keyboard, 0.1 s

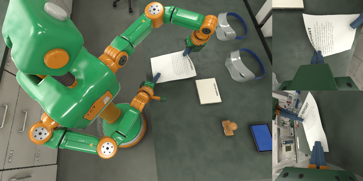R 12 744 363, 39 49 78, -22 87 -44, 0. L 154 717 461, -20 97 13, -98 -18 -12, 2. Camera 1610, -12 93 36, 99 13 0

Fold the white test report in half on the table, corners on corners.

L> a1 r1 l1 x1
